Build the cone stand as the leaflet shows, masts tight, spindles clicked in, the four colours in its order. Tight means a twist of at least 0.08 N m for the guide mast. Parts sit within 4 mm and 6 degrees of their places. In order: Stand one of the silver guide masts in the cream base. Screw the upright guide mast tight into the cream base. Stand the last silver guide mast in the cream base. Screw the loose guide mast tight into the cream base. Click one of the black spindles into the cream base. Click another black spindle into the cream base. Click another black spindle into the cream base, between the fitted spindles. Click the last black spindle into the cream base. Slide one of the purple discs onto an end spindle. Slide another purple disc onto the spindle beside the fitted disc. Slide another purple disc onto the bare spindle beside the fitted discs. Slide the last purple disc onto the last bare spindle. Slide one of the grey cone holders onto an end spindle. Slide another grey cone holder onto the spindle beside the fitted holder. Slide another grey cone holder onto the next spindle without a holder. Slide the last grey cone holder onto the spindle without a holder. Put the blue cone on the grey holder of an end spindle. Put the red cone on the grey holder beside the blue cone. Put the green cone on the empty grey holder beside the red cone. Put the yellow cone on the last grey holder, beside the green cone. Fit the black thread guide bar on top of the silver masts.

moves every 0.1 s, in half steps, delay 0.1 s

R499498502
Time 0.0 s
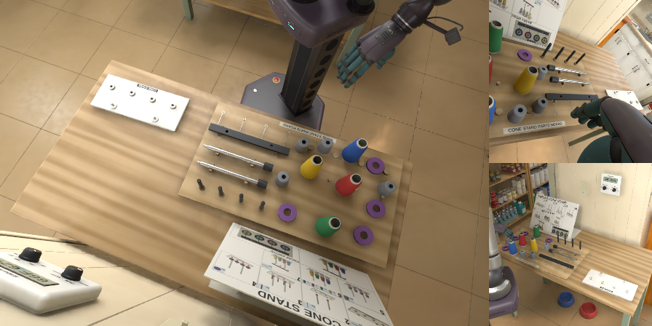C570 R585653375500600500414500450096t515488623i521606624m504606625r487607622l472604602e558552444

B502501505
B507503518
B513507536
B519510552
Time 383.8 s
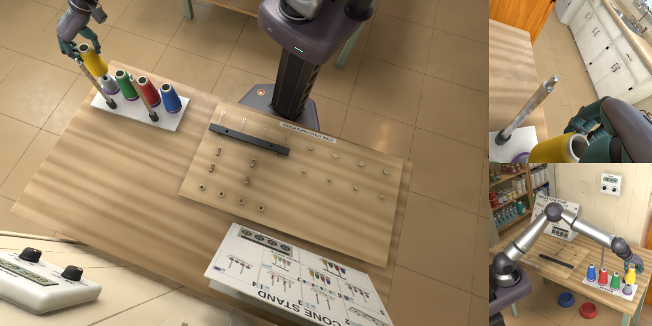C570 R388666399499600500413500451038t514520624i521573626m504572625r488567621l473569610e493586398

R504498502
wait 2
R502498501496500498500
R500502500497500496500
R499508502496500495500
R500518500496500495500e488516498
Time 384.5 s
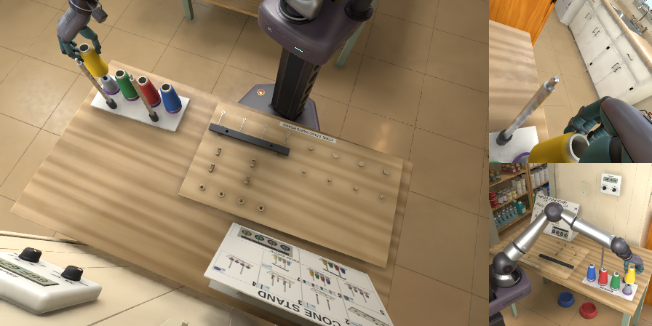C570 R388666399500600499413500451038t514520624i521573626m504572625r488567621l473569610e492586399

R502530501
R502542501
R502552501
R502560501
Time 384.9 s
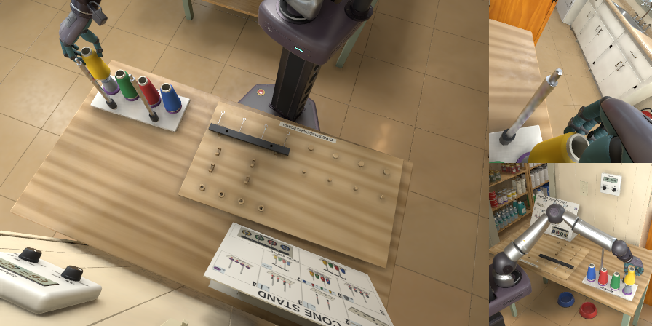C570 R388671398502600498413501451038t514520624i521573626m504572625r488567621l473569610e490589399

R502560501
R504556502
R504550502
R504542502e487522495
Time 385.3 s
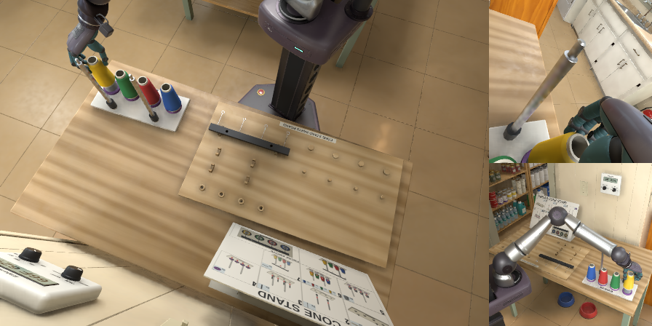C570 R388680398502600498413501451038t514520624i521573626m504572625r488567621l473569610e487592399

R502532501
R501524503t501511498i500493499m500496499
R502514501t500504500i500498500m500499500
Rt500499500i500501500m500501500r500501500l500501500
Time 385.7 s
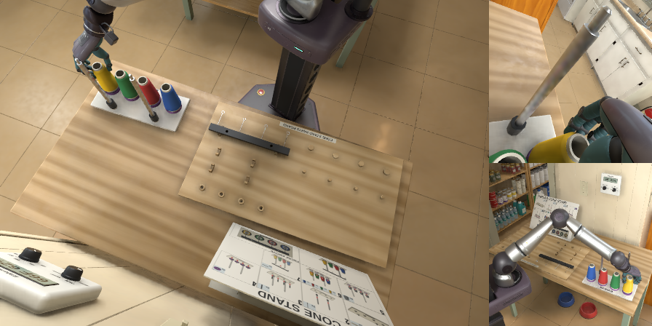C570 R388686399502600498413501451038t514520624i521573626m504573625r488567621l473569610e486595398

R502500501500502500500t500497500i500503500m500503500r500504500l500504500
Rt500495500i500505500m500505500r500506500l500506500
Rt500490499i500511499m500511499r500513500l501513500
Rt501493500i500508500m500507500r500513500
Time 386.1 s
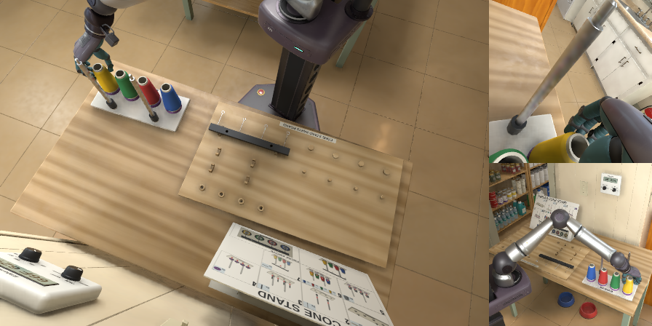C570 R388687399502600497413501451047t514516625i521578626m504577626r488572621l472574610e486595398

Ri500504499m500504500l500508499
Rt501500500i500499500l499504499
R502492501t500501500
R502478501
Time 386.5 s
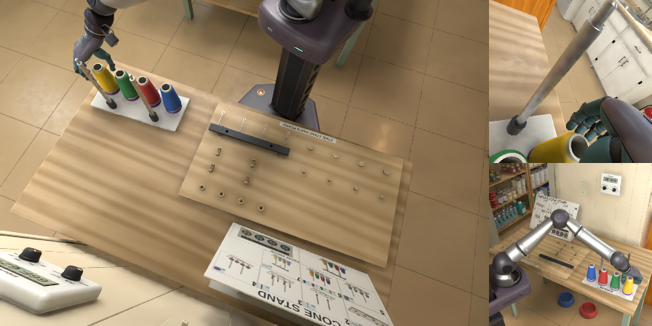C570 R388687399502600498413501451059t515510624i521583625m504583625r488583621l473584609e486595398

R504454500500498500500
R509428500500496500500
R526408498500492500500t500505500i500496500m500495500r500495500l500494500e536452501
R550400495500490500500e555438499
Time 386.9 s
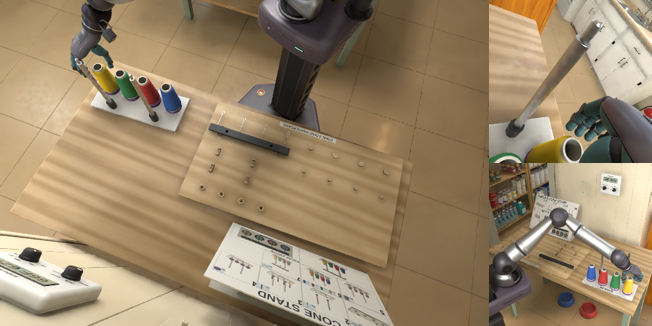C570 R388680399502600498413501450057t515511624i521582626m504583625r488583621l472585609e489590399

R581412488500486500500t500505500i500495500m500495500r500495500l500494500e574426496
R611440486500484500500t500504500i500496500m500496500r500496500e587420498
R632472482500482500500m500499500e594420502
R644498476500480500500m500498500e594426507
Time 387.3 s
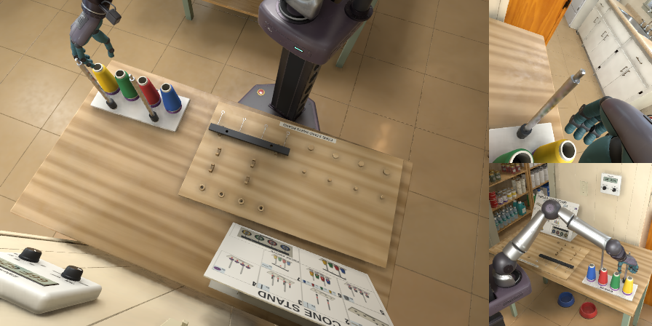C570 R401667397502600498417500444045t515517624i521577626m504577625r488577621l472578609e501578398

R648514468500478500500t500504499i500496499m500498499e589434511
R648522460500476500500t500501500i500499500m500499500e586442514
R646526455500476500500
R644526450502474501500
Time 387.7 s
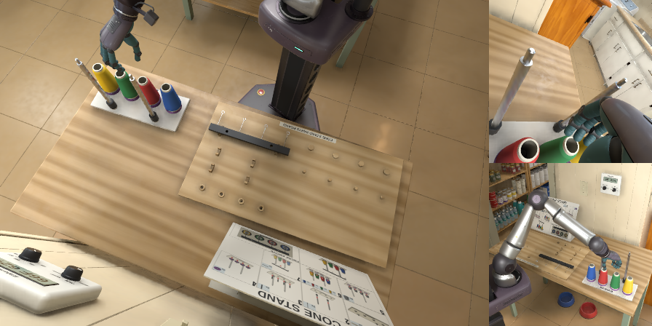C570 R424669391501600498424500435041t515519624i521574625m504575625r488576621l472578609e515568401

R642526446503474499500
R640526441503474499500e570466521
R636526439500474500500e564472520
R637526434500474500500e560476518
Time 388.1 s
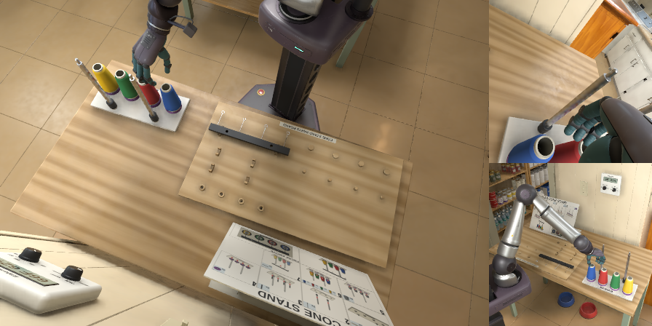C570 R446673383501600499434500425042t515519624i521575626m504576625r488576621l472578609e527561404

R635524433500474500500e556478518
R636524432500474500500
R633524432500474500500
R633528432500476500500
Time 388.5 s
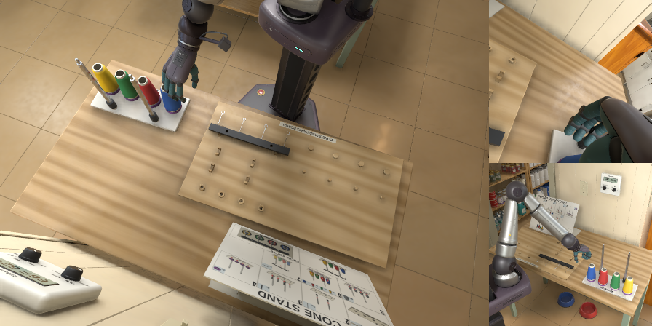C570 R467677372501600499445500416042t515519624i521575626m504576625r488576621l472578609e536558407

R631530431500476500500
R631534431500478500500
R630540433500480500500
R627548436500480500500
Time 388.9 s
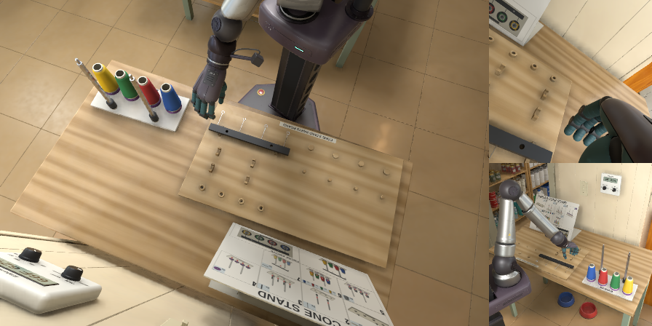C570 R488682360501600499457500410042t515519624i521575626m504576625r488576621l472578609e543558406

R614560443502484501500
R595568453500486500500
R568570466500490500500
R540560480
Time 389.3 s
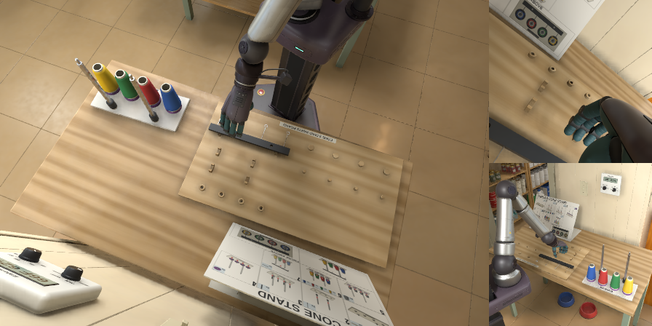C570 R506692351500600500465501406042t515519624i521575626m504576625r488576621l472578609e552564395

R518544491
hold
hold
hold
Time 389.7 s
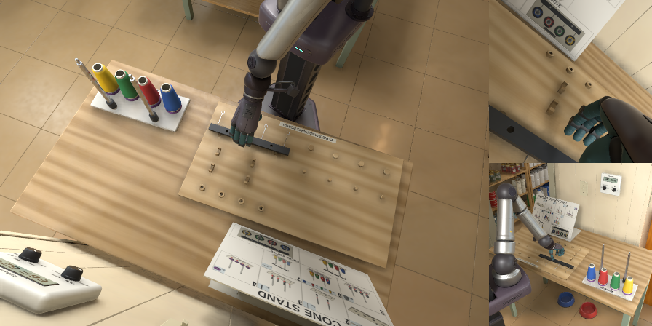C570 R509699349500600500467500406042t515519624i521575626m504576625r488576621l472578609e555570389

R500500504500498500500
hold
hold
hold
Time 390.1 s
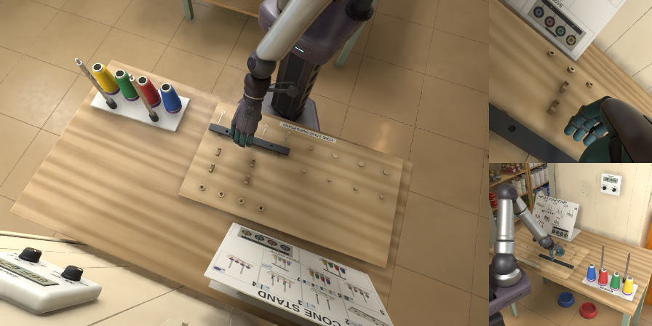C570 R510699349500600500467500405042t515519624i521575626m504576625r488576621l472578609e555570389

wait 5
R496508503
R496516503499502502500
R496530503
R499538502t500505500i500494500m500495500r500495500l500494500
R501540503
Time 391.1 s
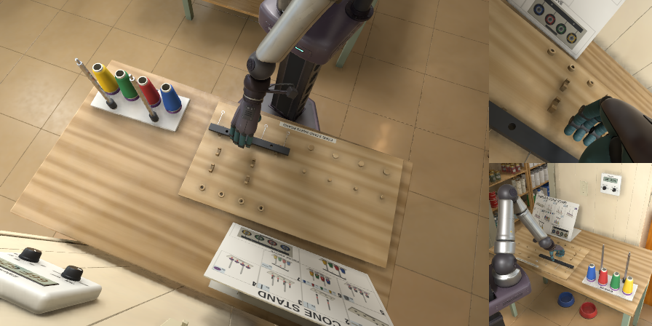C570 R509702349500600500467500406042t515519624i521575626m504575625r488576621l472577609e556574384

R501534503t500505500i500493500m500495500r500495500l500494500
R501522503t500504500i500493500m500495500r500496500l501495500
Rt500504500i500494500m500495500r500496500l501495500
Rt500504500i500493500m500495500r500496500l500495500
